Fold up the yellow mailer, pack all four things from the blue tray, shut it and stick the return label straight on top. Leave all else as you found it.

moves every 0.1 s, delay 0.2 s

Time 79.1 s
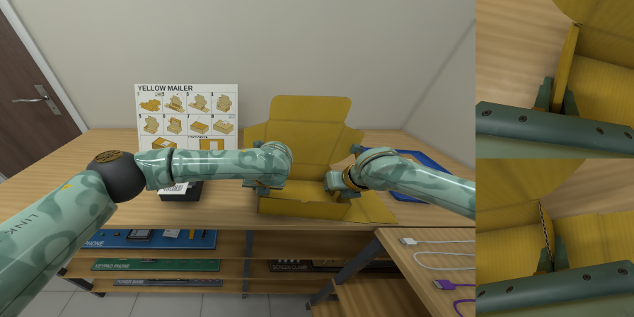C537 R575598343502585552600500497002e626552265 L516597344498587549600506493014e446547306 E500537

hold
hold
hold
hold
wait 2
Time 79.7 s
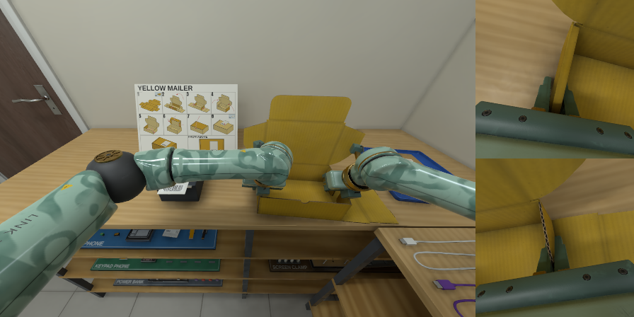C537 R575598343502585552600500497002e626552265 L516597344498587549600506493014e446547306 E500537

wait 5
L494514505501497503507
R502512501499500500540 L494512505501498502490
R502512501499500500540 L497505505501500498500
R502508500499500500540 L499499505501502494487
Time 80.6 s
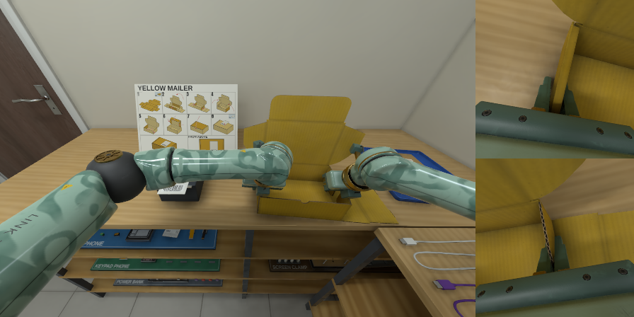C537 R575598343502585552600500497002e626552265 L516597344498587549600506493014e446547306 E500537

R506489498500501499519 L498497505501502497500
R505467495 L498497504502500500500
R501448493501500500500
R502448487
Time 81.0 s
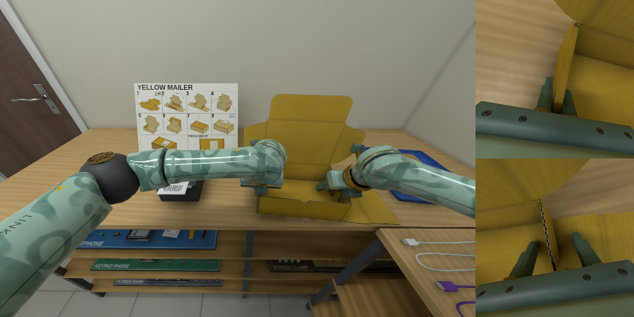C537 R575597342502586551600500497060e627551263 L516596344505588548599499490009e442548305 E500537

R511459477499500501500
R520472466497501503500
R526484457496501503500
R529493454496501503500
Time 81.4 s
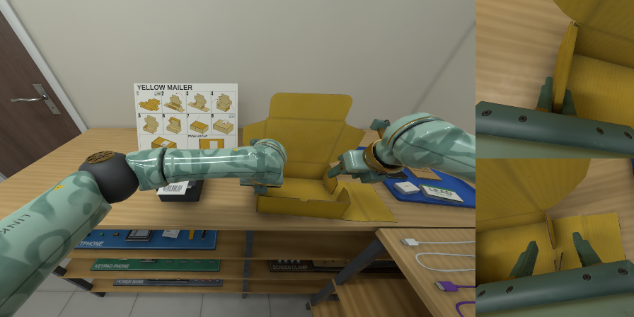C537 R577577337501586552600501497060e629544260 L516596344505587549600500490009e442547305 E500537

R530500454495501503500 L499500500500500497500
R528507456495501504500 L499500500499500493500
R521523465 L498501500499500491500
R514539477498501502500 L498501500499500491500e484505499
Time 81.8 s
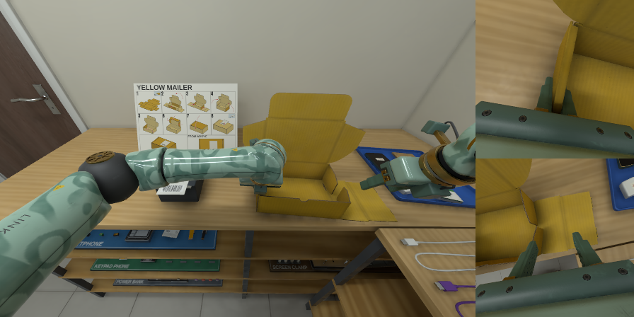C537 R588573319498588547600505495060e636539239 L515596344506587550600499490009e441548305 E500537

R507549489 L498500500499500490500
R503548498500499500500 L498500500499500491500
R501530507503496499500
R501510513506494499500 L500500500500500498500
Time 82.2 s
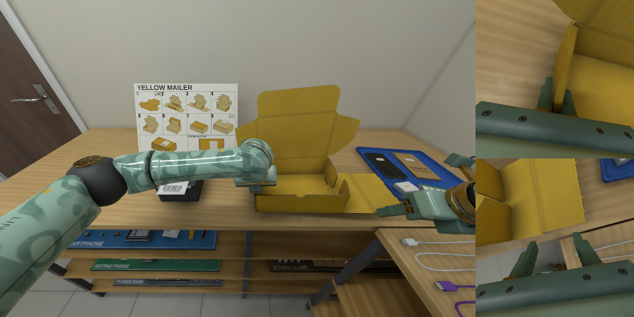C537 R595587309496589545599508493060e637536223 L515596344517586548599486490009e434550305 E500537

R501501515507493499500
R501499514507492500500
R500494510506493504500 L500500499500500502500
R497489505506494510500 L500500499501500504500
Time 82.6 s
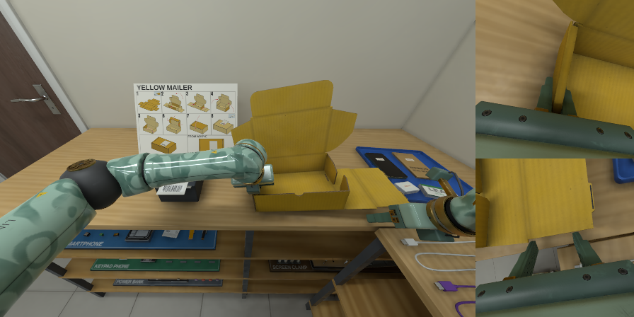C537 R595595313493586550600507502060e637537224 L515596344521585548598481491009e432551304 E500537

R493491502505494514500e499499488 L502499499501500506500
R489495502504494516500e500503490 L502500499501500509500
R486497503503494518500e499502497 L502501499501500510500
R483497504502494518500 L501501499502501511500
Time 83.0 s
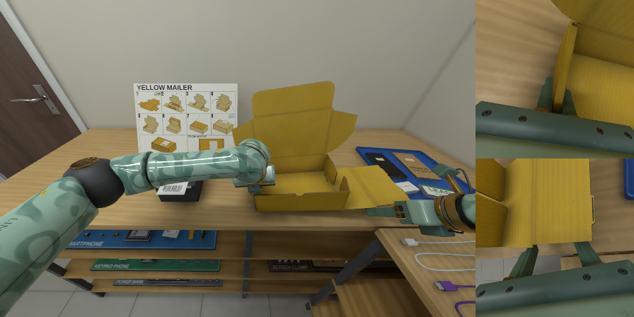C537 R594592316478580555598518512059e637536220 L515596344517586548599486491009e435550305 E500537

R480495507501494516500 L501501499502502510500
R481492513501493514500 L502500498501502505500
R485486527502493511500 L502502497
R490480540503494507500 L502504497
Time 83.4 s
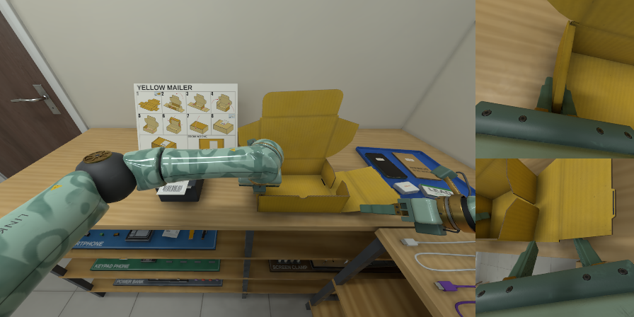C537 R587591319453569555588543522060e637538222 L515596345505587550600499493009e442547305 E500537

R492474547503497503500 L501504499
R490472544503498501500
R480476529502498501500
R471487510501498502500
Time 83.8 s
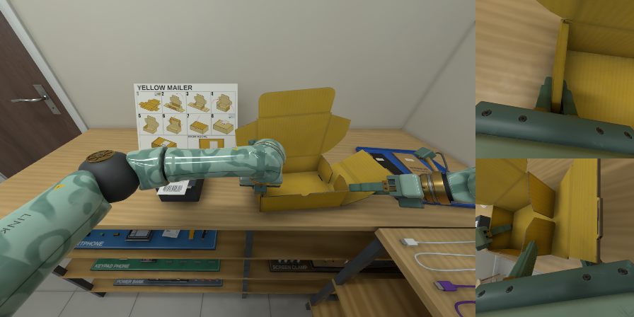C537 R584583332444563554582549528060e637540234 L515597344504588548600499494012e442547305 E500537

R469504492500499500500
R472518482499502497500
R481518486498506491500
R488513496498509487500
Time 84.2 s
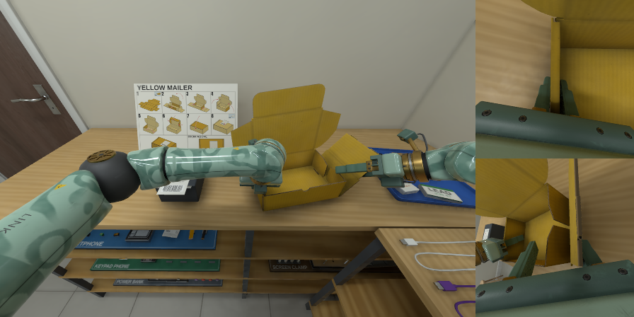C537 R575578339442561554581550530060e635542242 L515597345503588548600500494013e443547305 E500537

R491510502498510486500
R493510503498511486500e494500522
R495510504498511486500e492499526
R497511504498511485500
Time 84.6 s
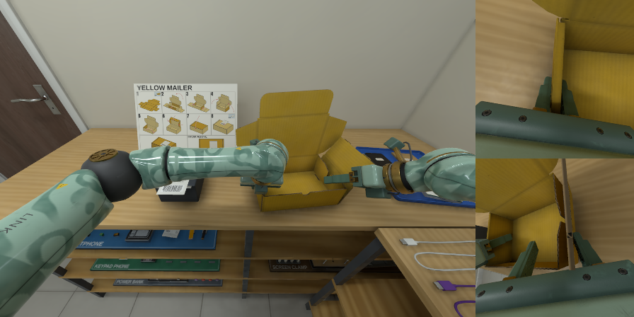C537 R570583336460570559591536519060e635542245 L515597344501588548600503494013e444546305 E500537

R498513504497512485500
R499513504497511486500
R500512504495508490500
R502512503492506493500
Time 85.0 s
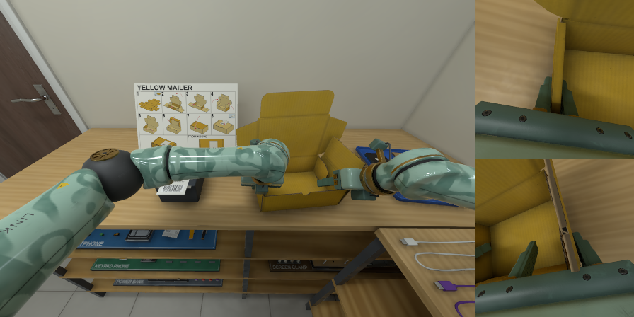C537 R569587337487577562599515502060e631542256 L515597344499588548600503495012e444546305 E500537

R503513503490505494500
R502512503491504495500
R501508503494502497500
hold
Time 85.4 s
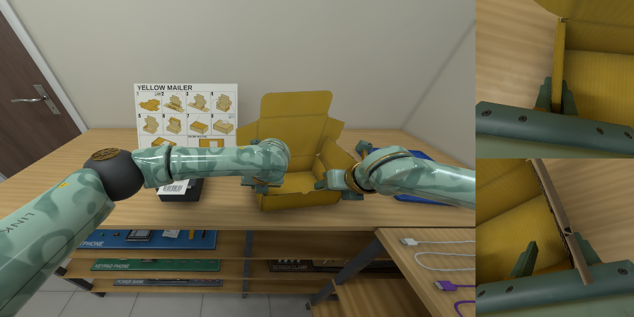C537 R569591337502583556600503492060e627542265 L514597345498588548600504497013e445546305 E500537

hold
hold
R500492496
R500481489
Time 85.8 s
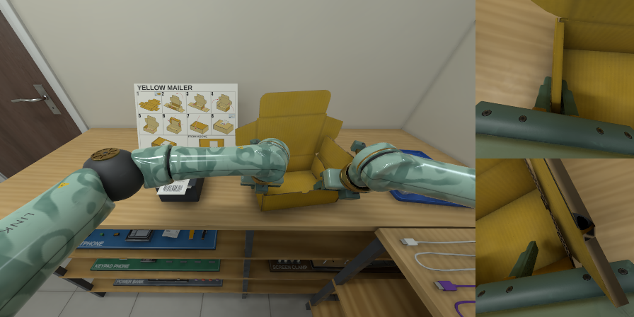C537 R569593337505585552599500490060e626542267 L514597345498588548600504496013e445546305 E500537

R500474485
R499472484
R500472484
R501473483
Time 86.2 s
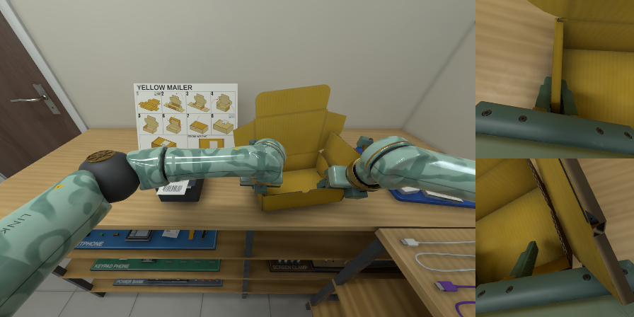C537 R569586333505586552599500490060e627539265 L516596344505587548600499492013e442547305 E500537

R507475480500499502500
R513476478501498504500
R517478476502497505500
R517479476502497505500
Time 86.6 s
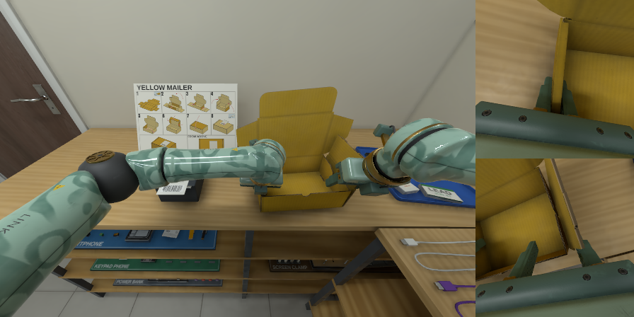C537 R570575326504586551600501491060e630535259 L516597344506587548600499491011e442547305 E500537

R519480476501496506500
R522483477501496506500
R524485478502496506500
R522487479502496506500
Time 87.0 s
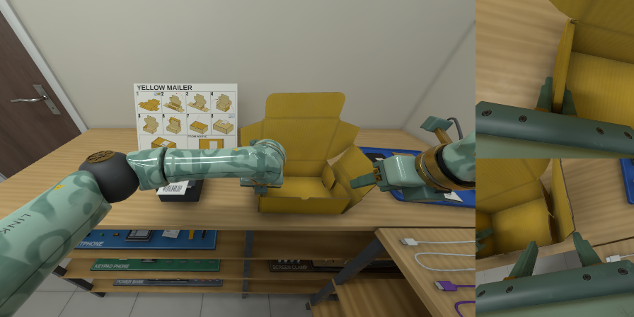C537 R577567316494584553599510496060e635536242 L516597344505587548600499491009e442547305 E500537

R514492487
R505497495
hold
R499500500500500500500
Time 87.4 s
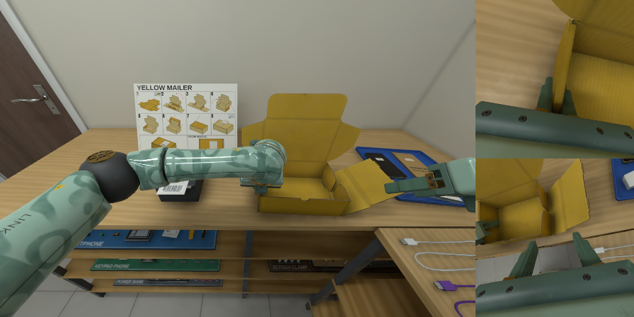C537 R586561308485582555598518501060e637538223 L516597344505587549600500491009e442547305 E500537

hold
hold
hold
hold
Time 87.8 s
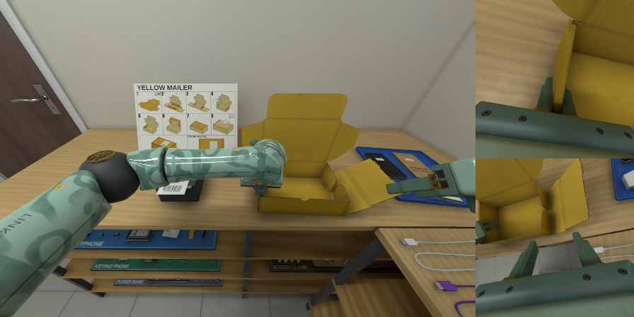C537 R586561308484582555598518501060e637538223 L516597344505587548600500491009e442547305 E500537

R500499500
R500499499
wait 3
R509514503501502496500
R519529506502504492500
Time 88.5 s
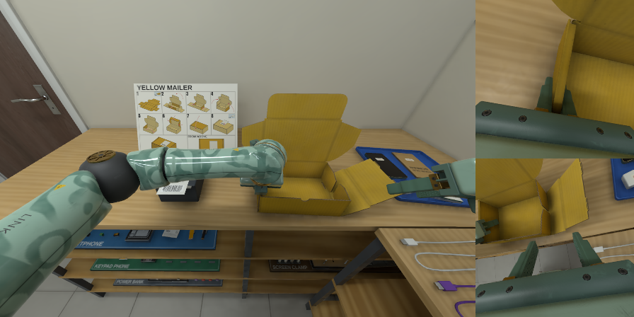C537 R586561308485582555598518501060e637538223 L516597344505587548600500491009e442547305 E500537

R524537507502504491500
R524537507502504491500
R520538506501504492500e500505495 Le499502500
R515539505501503494500
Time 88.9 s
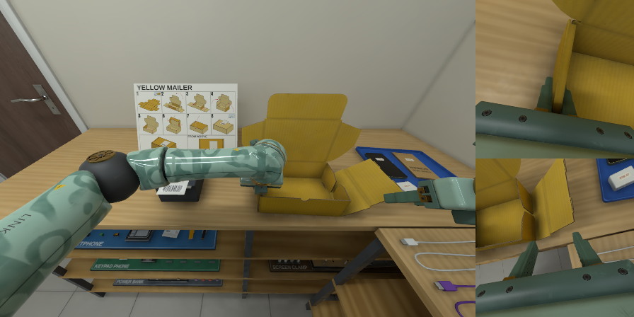C537 R593573310495582557600508497060e637539220 L516597344505588548600500491009e442547305 E500537

R509540503501502496500
R504541504502501498500
R501532516506500499500
R501520528510500500500
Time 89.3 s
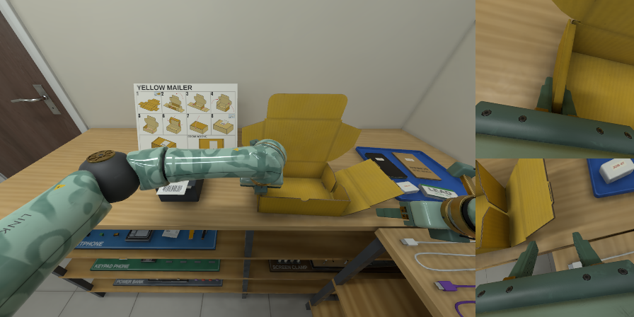C537 R599592313504581559600500494060e637540220 L516597344505587548600500491009e442547305 E500537

R501509522508500500500
R500502508
hold
hold
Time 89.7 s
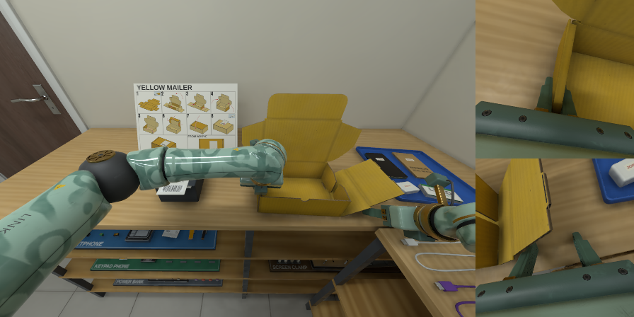C537 R600598320504575566600500494060e637541225 L516597344505588548600500491009e442547305 E500537

R494496502500496504500
R487493504500492509500
R483492505501489512500
R482492504501488513500
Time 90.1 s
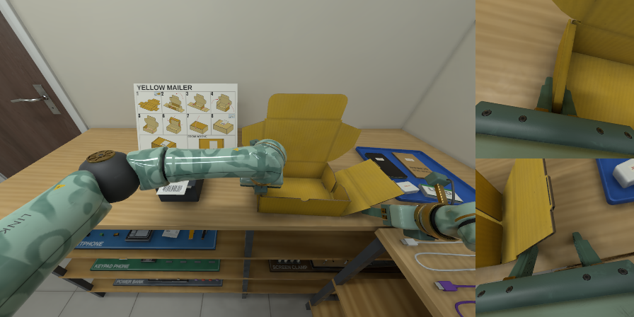C537 R597596321496575566600506499060e637541224 L516597344505587548600500491009e442547305 E500537

R484493504501489512500
R487494504500491511500
R488496504499492510500
R489496504499492509500
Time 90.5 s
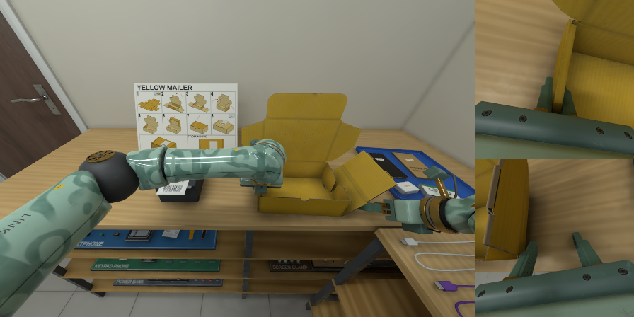C537 R591594323475572565597521513060e637540223 L516597344505587548600499491009e442547305 E500537

R490494504499493508500
R492491503499493508500
R493490503499493509500
R493489506498493509500
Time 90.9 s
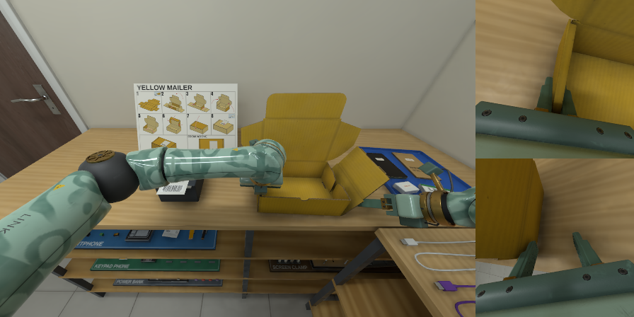C537 R587592324460569561591534523060e637540225 L516597344505587548600499491009e442547305 E500537

R493487518497493509500
R493483531497493509500
R492477540499496506500
R489471542e494493539
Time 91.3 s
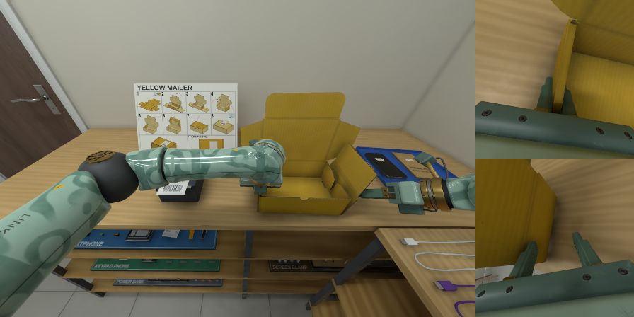C537 R584587330445564553583546531060e637541230 L516597344505587548600499491009e442547305 E500537

R480476528501499502500
R472485511501498502500
R470502492500500501500
R470515481500503498500
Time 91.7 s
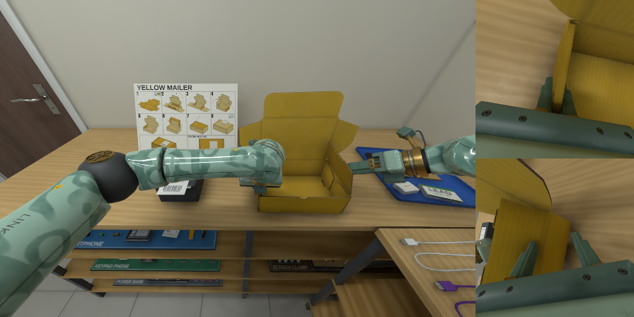C537 R579577343440562551580550534058e635539245 L515597344506587548600498492009e442547305 E500537

R479519484499506492500
R488514493499509488500
R493509500499511485500
R497508502499512485500
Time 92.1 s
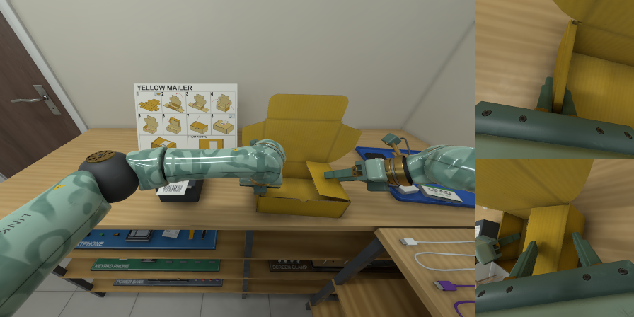C537 R569582339447566554585544529060e634539246 L515597344505587548599500490009e442547305 E500537

R498509503499512485500
R499511503499512485500e491492523
R500511503499512484500
R501511503499512485500
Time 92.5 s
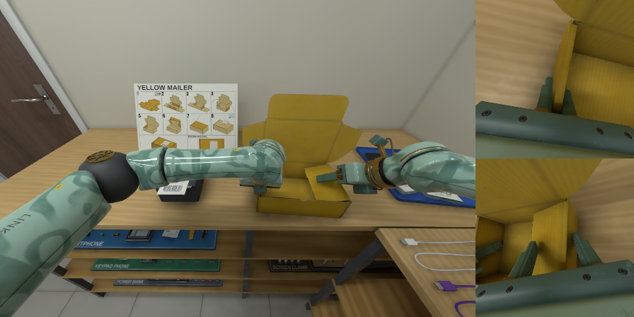C537 R568586340472575560596525513060e633537252 L516597344505587548600500490009e442547305 E500537

R501511502496509489500
R502511501493506492500
R503510501491505494500
R502510501491504495500
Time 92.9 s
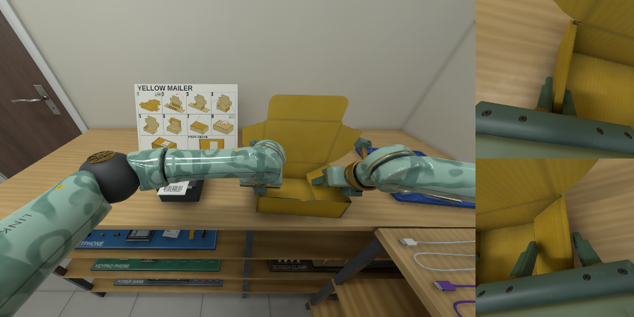C537 R568591341497581558600505498060e627534265 L516597344505587548600500490009e442547305 E500537

hold
R501503500498501498500
hold
hold
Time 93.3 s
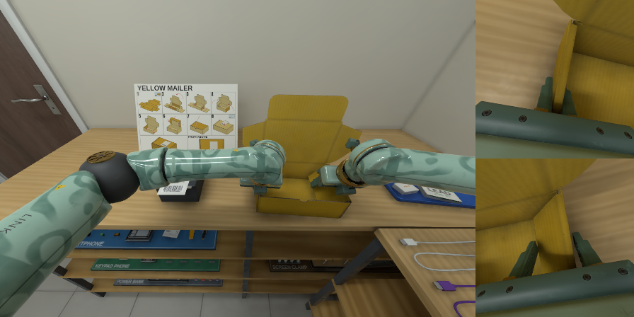C537 R569593341502586551600501494060e624533269 L516597344505587548600500490009e442547305 E500537

R509505497498502498460
R517508495496505496460
R514506497497504496460
R508503499499502497490
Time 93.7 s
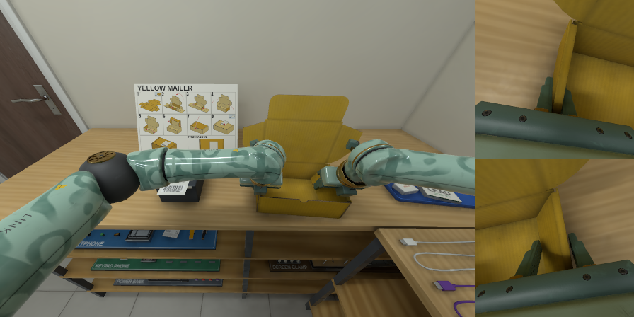C537 R571595341506587549600498492032e624533269 L516597344505587548599500490009e442547305 E500537

R504504500499501497490
R502504500499501497493
R501501500499501498483
hold
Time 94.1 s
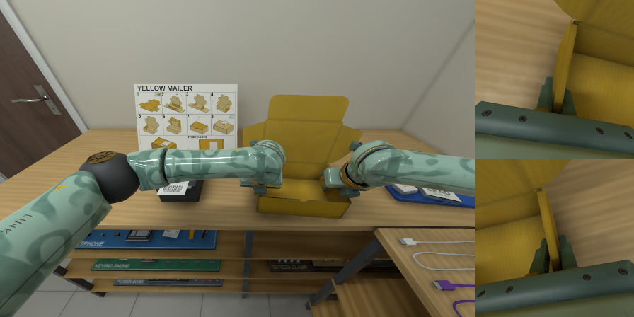C537 R573595340508587548599497490010e625533268 L516597344505587548600500490009e442547305 E500537

hold
hold
R501506500500501497507
R501511500500501496500
R502515500501502496500
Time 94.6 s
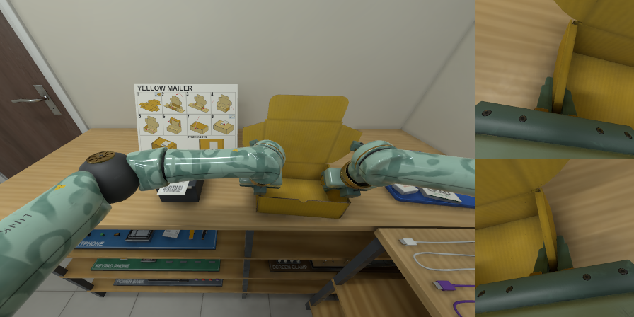C537 R573596340506587548599498490009e625533268 L516597344505587548599500490009e442547305 E500537

R502516500501502497507
R502515500
hold
hold
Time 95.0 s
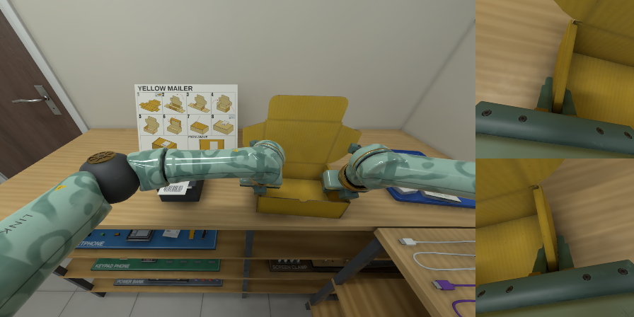C537 R574597341508587548599497490011e625534269 L516597345505587548599500490009e442548306 E500537

hold
R502513500501502497540 L500502501502499500531
R502513500502502497540
R501512501503501498530
